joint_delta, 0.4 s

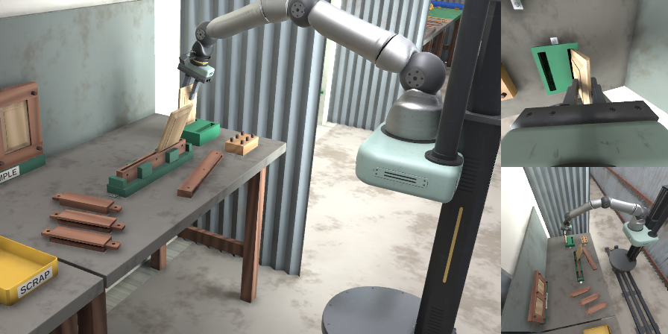R joints 9 66 3 49 -1 47 83, 806 -89 151, 30 0 -95, 95 0 30, 22. Torso joints 479. Base. Camera -182 1504 690, 39 -83 -39, -89 -44 6

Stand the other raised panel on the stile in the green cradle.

R503476501551502460498478 B500500500
